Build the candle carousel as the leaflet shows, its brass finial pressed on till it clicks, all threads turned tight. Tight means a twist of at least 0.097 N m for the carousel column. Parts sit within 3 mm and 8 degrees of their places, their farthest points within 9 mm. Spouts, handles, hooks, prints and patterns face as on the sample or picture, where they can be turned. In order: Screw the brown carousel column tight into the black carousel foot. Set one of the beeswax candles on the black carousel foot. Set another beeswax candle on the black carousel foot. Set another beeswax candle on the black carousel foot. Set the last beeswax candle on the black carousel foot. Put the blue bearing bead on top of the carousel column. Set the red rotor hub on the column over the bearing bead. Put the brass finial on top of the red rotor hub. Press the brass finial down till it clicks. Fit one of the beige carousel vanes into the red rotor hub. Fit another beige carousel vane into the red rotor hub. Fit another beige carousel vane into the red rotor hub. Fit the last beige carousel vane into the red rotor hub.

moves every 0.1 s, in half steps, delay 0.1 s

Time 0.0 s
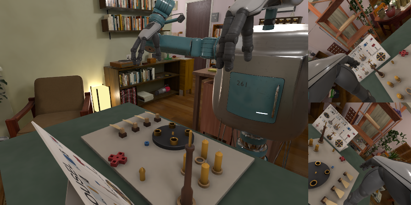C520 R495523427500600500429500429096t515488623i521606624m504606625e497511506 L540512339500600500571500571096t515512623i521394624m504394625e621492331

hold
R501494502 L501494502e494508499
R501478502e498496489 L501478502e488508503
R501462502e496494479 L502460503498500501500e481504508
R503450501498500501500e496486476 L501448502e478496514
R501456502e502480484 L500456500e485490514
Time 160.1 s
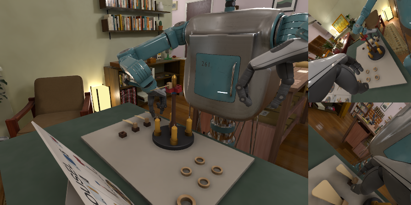C520 R502583432500600496573503568018t515524625i515570626m506544574e468530481 L560536345500600500592500462036t515479624i524428625m507428625e652496340

R500506500
hold
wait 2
Rt500506500i500494500
hold
Rt500506500i500494500
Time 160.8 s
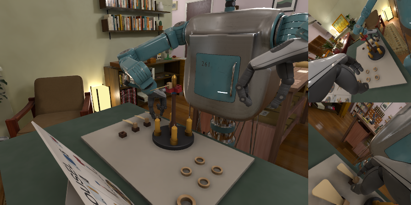C520 R503583432500600496573503568014t515527625i515568626m506544574e468530481 L560536345500600500592500462036t515479624i524428625m507428625e652496340

Rt500505500i501494500
Rt500505500i501494500
Rt500505500i501494500
Rt499505500i500494500
Rt500502499i500497499
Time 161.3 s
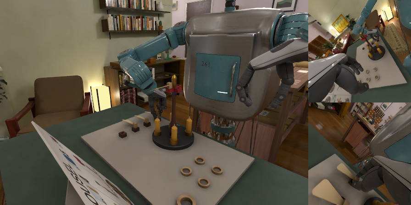C520 R503583432500600496573503568003t516534625i516560627m506544574e468530481 L560536345500600500592500462036t515479624i524428625m507428625e652496340

Rt500506498i501492497m500500499
Rt501511496i502488495m500500497
Rt501514495i502486495
Ri502486495m500500497
R500492500m500500497
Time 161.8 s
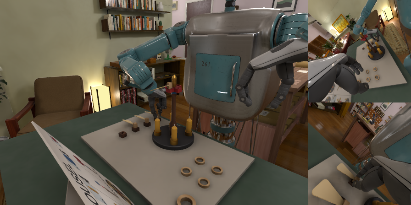C520 R503583432500600496573503568001t515535624i516558626m507544571e468530481 L560536345500600500592500462036t515479624i524428625m507428625e652496340

R500478500m500500497
R500464500500506500500m500500497
R504456499500516500500
R512444497500530500500m500500497
R523424492502548499500
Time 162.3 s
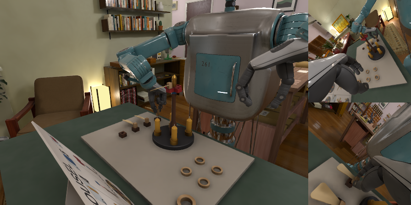C520 R503575432499600495579504562001t515535624i516558626m507544567e466527483 L560536345500600500592500462036t515479624i524428625m507428625e652496340

R533412485502560499500m500500497e485466514
R537408476502566499500e487462509
R536410467503568498500e489464502
R535416458502568496500m500501498e493466493
R534422449501568497500e495464484
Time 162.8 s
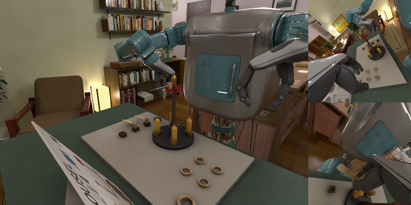C520 R512552426498600498600503509001t515535624i516558626m507544564e463517484 L560536345500600500592500462036t515479624i524428625m507428625e652496340

R529428442501568497500e497462478
R525436436501568497500
R523444432501568497500
R519454430501566497500
R513466432501562497500
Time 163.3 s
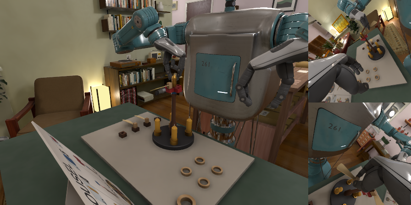C520 R519534409499600500586501449001t515535624i516558626m507545563e463507476 L560536345500600500592500462036t515479624i524428625m507428625e652496340

R508480447499552498500
R502494467499540498500
R502504484499524498500
R498508494499512498500
R499510498
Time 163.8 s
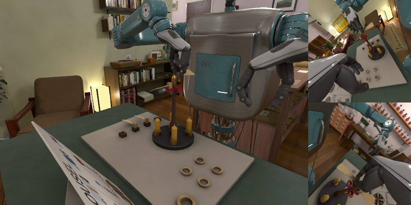C520 R520531399500600500562500422001t515535624i516558626m507545563e464504473 L560536345500600500592500462036t515479624i524428625m507428625e652496340

hold
R501504502
hold
hold
hold
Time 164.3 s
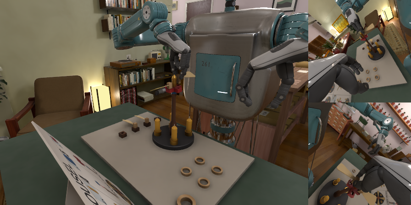C520 R520532399501600500562499421001t515535624i516558626m507545563e464505473 L560536345500600500592500462036t515479624i524428625m507428625e652496340

R498504501499500503500
R499508503
R499508503
R500506500498502501500
R500510500
R500514500
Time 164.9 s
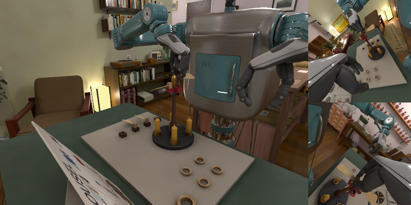C520 R520534399499600499561500421001t515535624i516558626m507545563e464506474 L560536345500600500592500462036t515479624i524428625m507428625e652496340

R500510500
R500506500
hold
hold
R500512500t502515495i503483494e499498503
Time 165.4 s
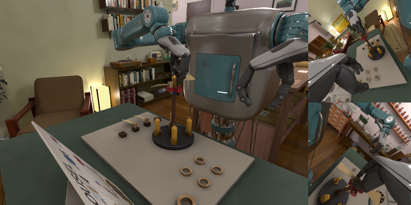C520 R520535400499600499561500421001t515535624i516558626m507545563e464506474 L560536345500600500592500462036t515479624i524428625m507428625e652496340

R502520499t503520493i504478491
R502526499t503521492i504478490
R500530500
R500522500
hold
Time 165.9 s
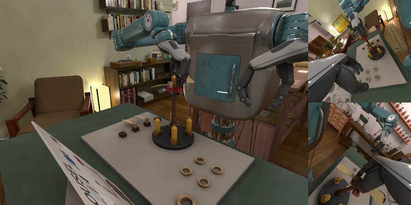C520 R520539399499600498561499421001t515535624i518556625m507545562e464507474 L560536345500600500592500462036t515479624i524428625m507428625e652496340

hold
R500512500
Rt503517495i501484494
R500506500t501506498i500495498
R500500500t500499500i500501500
R500498500t500499500i500501500
Rt500498500i500501500
Rt500498500i500502500
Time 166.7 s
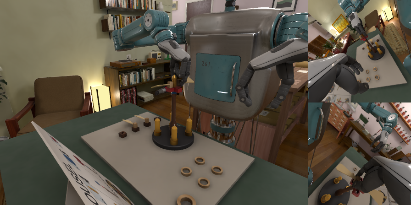C520 R520538399499600499561500421004t515532624i518559626m507545562e464507474 L560536345500600500592500462036t515479624i524428625m507428625e652496340

Rt500495500i499506500m500499502
R500492500t500495500i498507500m500499506
R500480500i498505500
R500472500t500499500m500500506
R500470500i499501500m499500506
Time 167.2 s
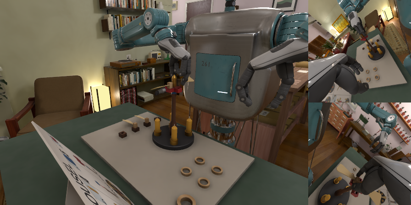C520 R520536399499600499561500421013t515527624i516566626m507544568e464505474 L560536345500600500592500462036t515479624i524428625m507428625e652496340

R498478504502500499500
R494488506i499500500
R496496505502500499500m500500502
hold
R500500500
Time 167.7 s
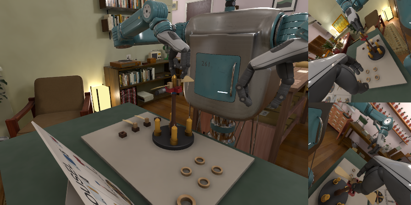C520 R520532400500600500561500421013t515527624i515566626m506544574e463503474 L560536345500600500592500462036t515479624i524428625m507428625e652496340

hold
Rt501503500i500496500
Rt500505500i500494500
Rt500505500i500494500
Rt500505500i500494500
Rt500505500i501494500
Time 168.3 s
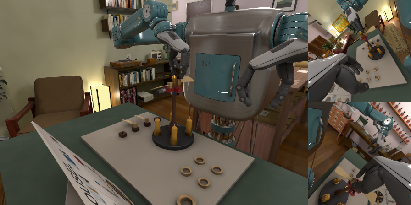C520 R520532400500600500561500421005t515532624i515561626m506544574e463503474 L560536345500600500592500462036t515479624i524428625m507428625e652496340

Rt500505500i501494500
Rt500505500i501493500
Rt500505500
Rt500505500i500496499
Ri500498500
